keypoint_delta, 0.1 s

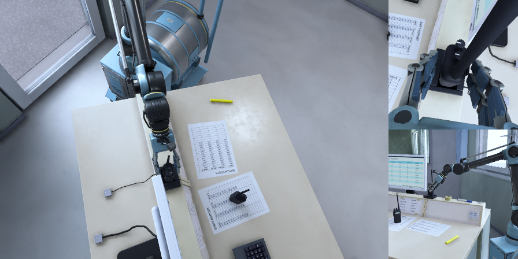R 17 1013 269, 19 75 -63, -96 0 -29, 60. Camera 1983, 11 91 40, 99 -12 0

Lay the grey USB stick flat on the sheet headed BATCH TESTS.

R494498520
